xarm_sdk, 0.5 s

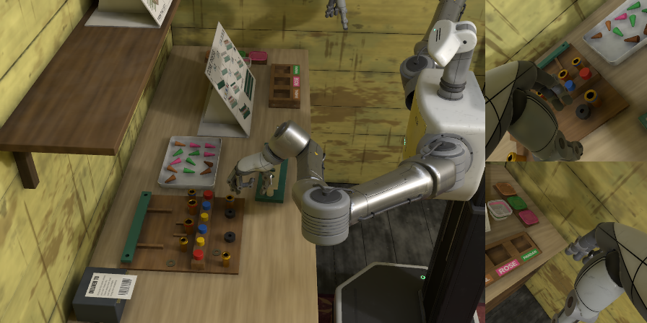R 347 -609 332, 0 0 -100, 42 -91 0, 104, tips 9 -10 133, 25 112 135, 7 113 135, -11 113 131. L 581 138 125, 0 0 -100, -100 1 0, 54, tips 13 -16 134, 26 -86 135, 7 -86 135, -11 -43 71. Base. Camera 447 1370 1189, 10 -78 -61, -99 -12 0
right.set_servo_cartesian([347.0, -609.3, 332.1, -180.0, -0.2, 25.0])
right.set_gripper_position(850)
right.move_thumb(8.8, -9.9, 133.1)
right.move_index(24.9, 112.2, 134.9)
right.move_middle(6.5, 112.7, 135.3)
right.move_ring(-11.4, 113.1, 131.3)
left.set_servo_cartesian([580.6, 138.2, 125.3, 179.8, -0.1, -90.3])
left.set_gripper_position(445)
left.move_thumb(12.9, -15.5, 133.7)
left.move_index(26.1, -85.9, 135.3)
left.move_middle(7.3, -86.1, 135.3)
left.move_ring(-10.6, -43.2, 71.3)
base.move(0.0, 0.0, 0.0)

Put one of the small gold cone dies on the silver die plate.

right.set_servo_cartesian([346.9, -609.4, 331.7, -180.0, -0.1, 24.9])
left.set_servo_cartesian([608.6, 262.7, 124.2, 179.8, 0.0, -90.1])
left.set_gripper_position(444)
left.move_thumb(12.7, -15.7, 133.7)
left.move_index(26.1, -86.3, 135.3)
left.move_middle(7.3, -86.8, 135.3)
left.move_ring(-10.6, -43.2, 71.4)
base.move(0.0, -0.1, 0.0)
